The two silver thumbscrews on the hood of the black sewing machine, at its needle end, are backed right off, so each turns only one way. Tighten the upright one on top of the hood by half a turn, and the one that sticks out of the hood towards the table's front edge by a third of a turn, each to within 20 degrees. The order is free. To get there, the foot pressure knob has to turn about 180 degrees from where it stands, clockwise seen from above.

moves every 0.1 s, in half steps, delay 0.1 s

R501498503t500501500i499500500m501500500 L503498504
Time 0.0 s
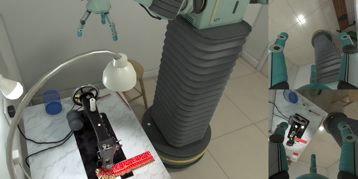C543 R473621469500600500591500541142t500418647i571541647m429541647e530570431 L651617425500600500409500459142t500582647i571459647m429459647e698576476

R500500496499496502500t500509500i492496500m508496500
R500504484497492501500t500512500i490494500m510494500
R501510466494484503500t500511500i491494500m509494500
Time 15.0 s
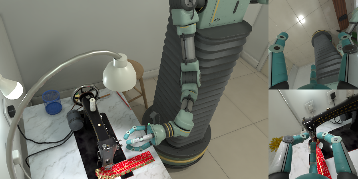C543 R508697387406509467486579559026t500479646i518510647m482511647e582682474 L651617425500600500409500459142t500582647i571459647m429459647e698576475

R501500503
hold
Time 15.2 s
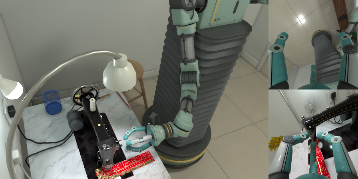C543 R508698387406508467486579560026t500479646i518510647m482511647e582682474 L651617426500600500409500459142t500582647i571459647m429459647e698576475

hold
hold
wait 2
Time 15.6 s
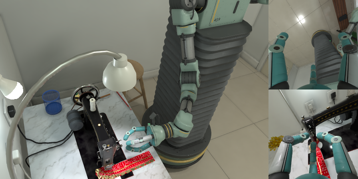C543 R508698387406508467486579560026t500479646i518510647m482511647e582682474 L651617426500600500409500459142t500582647i571459647m429459647e698576475

hold
R500496500
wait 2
R501496503
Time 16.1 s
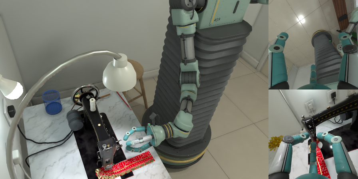C543 R508698387406508467486579560026t500479646i518510647m482511647e582682474 L651617426500600500409500459142t500582647i571459647m429459647e698576475

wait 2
R496498503499498502500t500501500i497499499m502498499
R489500499496496503500t500506498i492496497m507495497
R481502496491492504500t500502500i497498499m502498499
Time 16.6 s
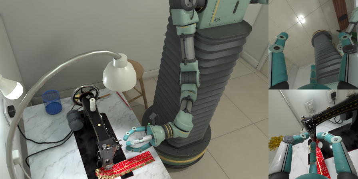C543 R508698387406508467486579560024t500479646i517510647m483510646e581682474 L651617426500600500409500459142t500582647i571459647m429459647e698576475

R476502493488490505500t500506498i493496497m507496497
R475502495487490507500t500500501i500500501m500501500
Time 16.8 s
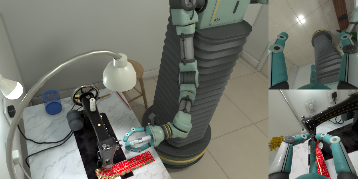C543 R507699386407506465484580557016t500482646i513508645m486508645e578683475 L651617426500600500409500459142t500582647i571459647m429459647e698576475

R478500494487490507500t500499501i503502502m498502502
R483500497490492506500i505503502
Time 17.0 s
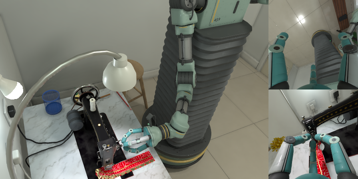C543 R505699385408503462481582554013t500484646i512507645m488507644e575684476 L651617426500600500409500459142t500582647i571459647m429459647e698576475

R489498499494494503500
R496496500496496503500
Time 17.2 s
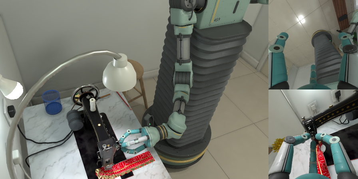C543 R503699385408501460478583551019t500482646i515509646m485509646e573685476 L651617426500600500409500459142t500582647i571459647m429459647e698576475

hold
hold
